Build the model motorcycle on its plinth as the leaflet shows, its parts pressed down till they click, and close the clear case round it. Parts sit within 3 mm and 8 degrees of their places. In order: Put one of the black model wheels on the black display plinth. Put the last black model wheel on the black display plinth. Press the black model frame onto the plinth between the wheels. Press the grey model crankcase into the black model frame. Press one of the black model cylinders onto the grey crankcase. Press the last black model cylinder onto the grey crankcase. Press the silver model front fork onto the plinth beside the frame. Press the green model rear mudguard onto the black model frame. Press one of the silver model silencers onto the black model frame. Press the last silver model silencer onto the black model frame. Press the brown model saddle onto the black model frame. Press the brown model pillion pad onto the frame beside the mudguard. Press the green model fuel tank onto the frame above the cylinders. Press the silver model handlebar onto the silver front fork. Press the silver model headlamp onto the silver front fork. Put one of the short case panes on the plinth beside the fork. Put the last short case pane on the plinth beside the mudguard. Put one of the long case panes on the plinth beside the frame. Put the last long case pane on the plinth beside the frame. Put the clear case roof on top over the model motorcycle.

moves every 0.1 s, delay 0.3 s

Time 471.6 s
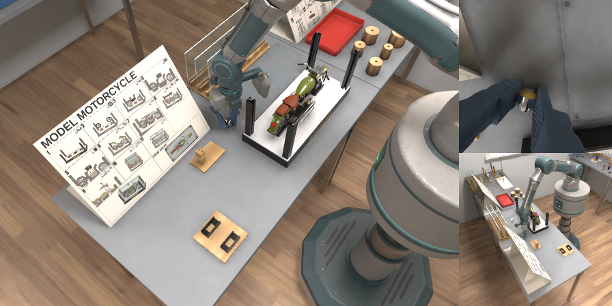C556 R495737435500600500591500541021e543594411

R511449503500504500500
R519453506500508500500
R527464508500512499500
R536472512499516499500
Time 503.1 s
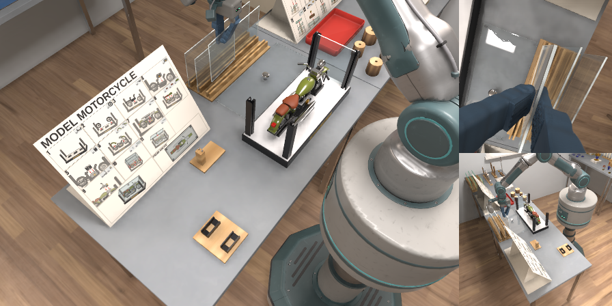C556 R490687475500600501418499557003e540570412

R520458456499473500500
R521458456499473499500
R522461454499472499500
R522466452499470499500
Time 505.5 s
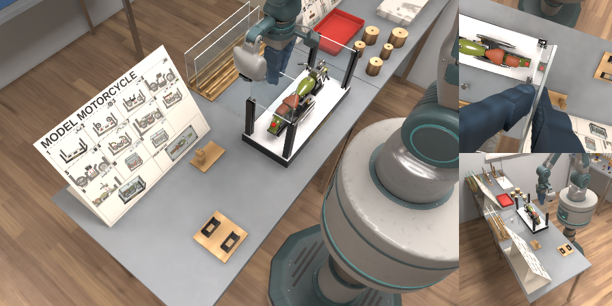C556 R521663407499600501438500422003e573532364

hold
R501511499
R501525499
R500536499
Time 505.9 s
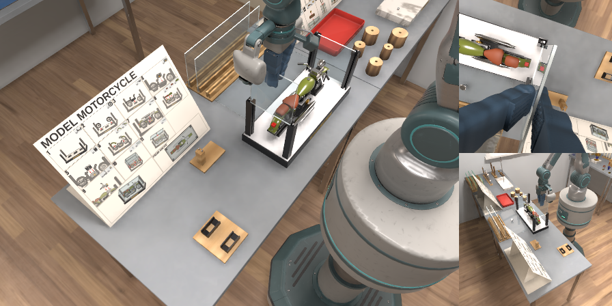C556 R521664407499600501438500422003e573532364

R500540500
R501542499
R501541498
R501537498
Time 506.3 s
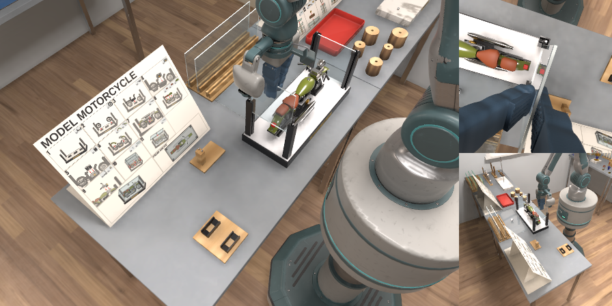C556 R521676407500600501437500422003e566535370

R501532498
R501523498
R501514498
R500509498
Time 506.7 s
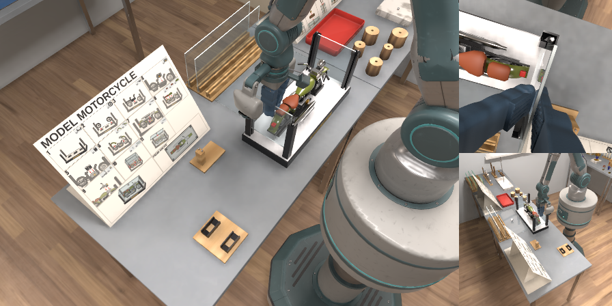C556 R521694407500600501437500422003e553542381

R500508498
R500504499
hold
hold
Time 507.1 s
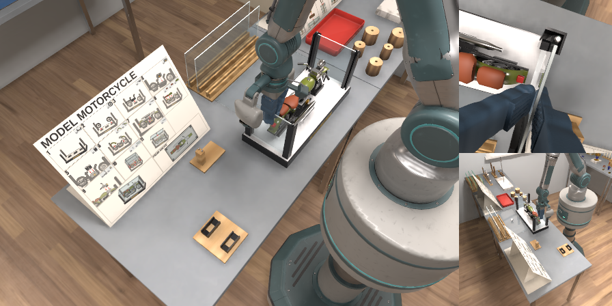C556 R521701407499600501437500422003e547547386

R500501498500500500514
R500501498500500500512
hold
R500500499
hold
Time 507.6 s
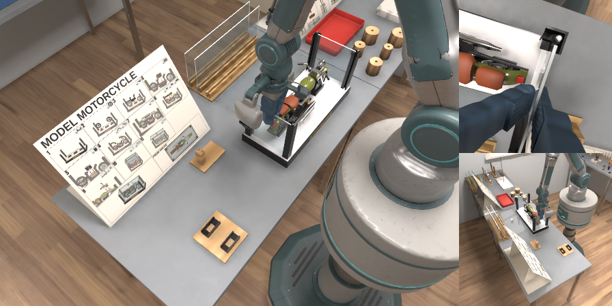C556 R521701407499600501437500422004e547548386

hold
R500498498
R498498495
R497492495
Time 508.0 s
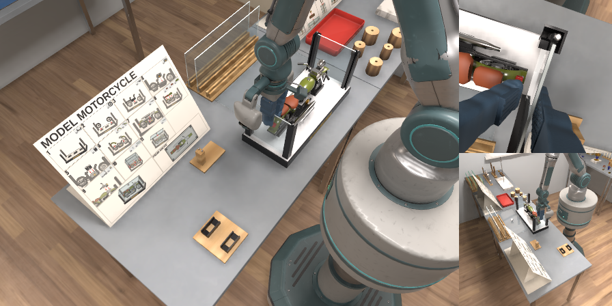C556 R521702407499600501437500422018e546548386

R498483497
R499472500500501500500
R498463504500502500500
R493464512500507500516
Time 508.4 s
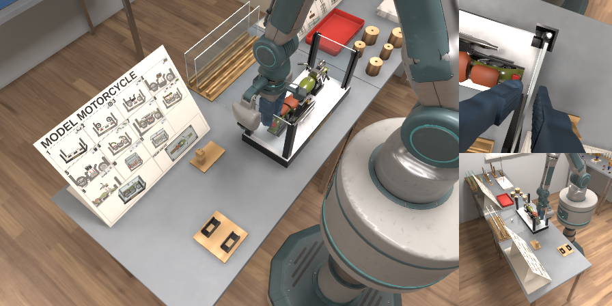C556 R520700406499600501437500422018e546547385

R487474522499514500500
R479483535499521500500
R472487545500527500500
R469489551501531499500
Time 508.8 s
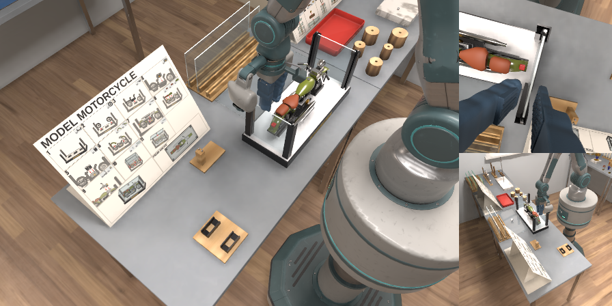C556 R518685409499600501432500427028e556540378

R468492553501533499500
R467496554501533500500
R467498554501533501500
R467499554501533501500
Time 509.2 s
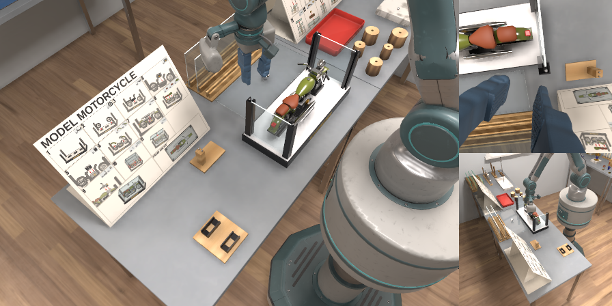C556 R505680429500600500408500461034e553544384

R467501554501533500500
R467503553501533500500
R467505553501532501500
R470508548502529501500
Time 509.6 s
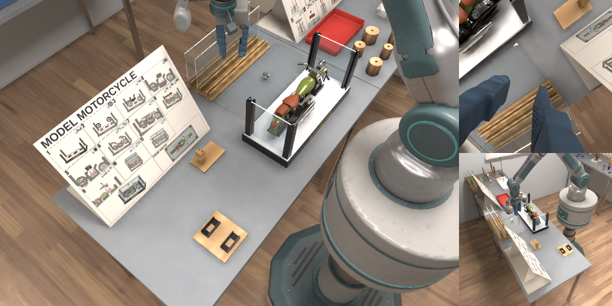C556 R491680452500600500400500510034e544555397

R475511539502524501500
R483515526501517501500
R492521513501509501500
R497519504
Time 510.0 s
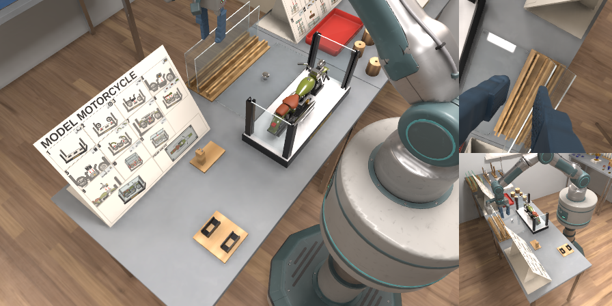C556 R478682474501600499415501553034e535573410

R499509499
R500501498
hold
hold
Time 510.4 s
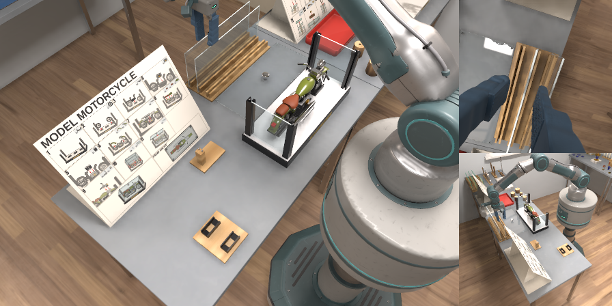C556 R474690480500600499422501563034e531584416

R508502508500500500492
R516505518
R523508526
R527508530
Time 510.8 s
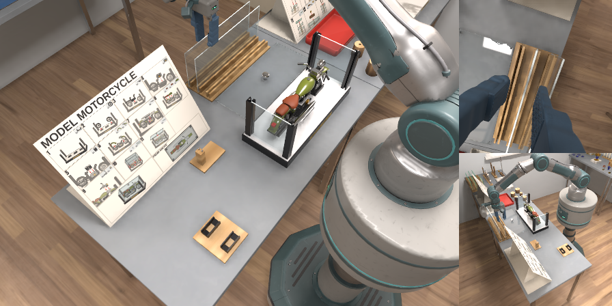C556 R474690480500600500422500563034e531584416

R528509531
R527510530
R521517524
R515522516
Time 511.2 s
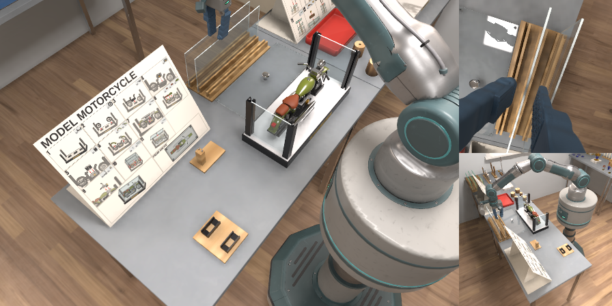C556 R484694492500600500422500563026e535589422

R507523507
R503519501
R503511496
R505503494
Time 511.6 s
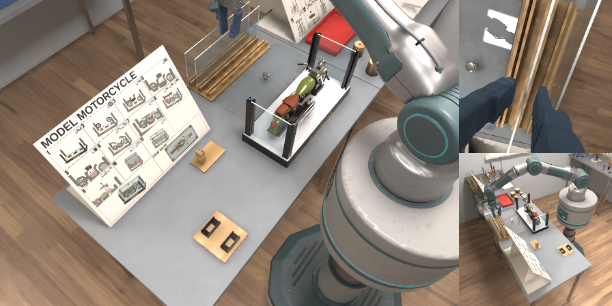C556 R492703502500600499422500563026e539597429

R504498495
hold
hold
R500499498500500500474
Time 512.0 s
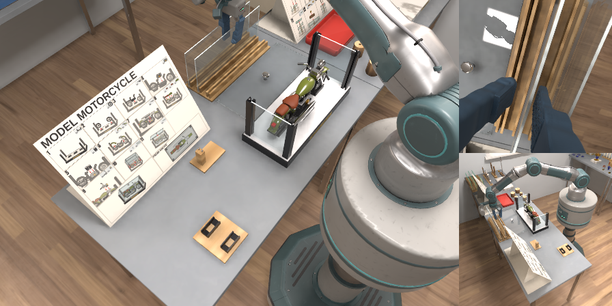C556 R494707501500600500422500563026e539599430

hold
hold
hold
hold
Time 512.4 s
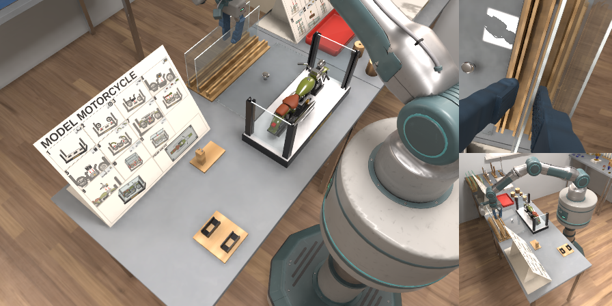C556 R494707501500600500422500563014e540598430

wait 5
R500493498
R500488498
R500486499
R501487499
R501491499
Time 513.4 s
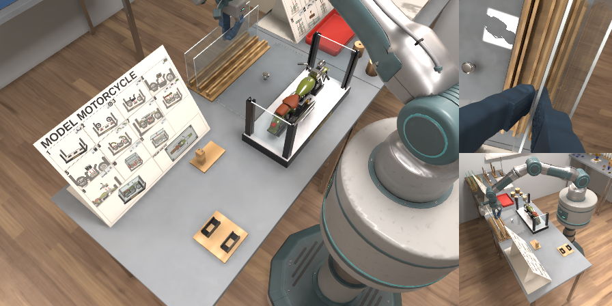C556 R494707501500600500422500563003e540598430

hold
R500498498
hold
R500495498
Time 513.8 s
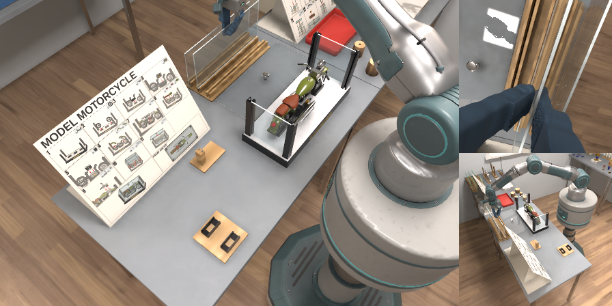C556 R494702501500600500422500563003e540595429

R501485498
R502474497
R506470491
R512473484
R519475476
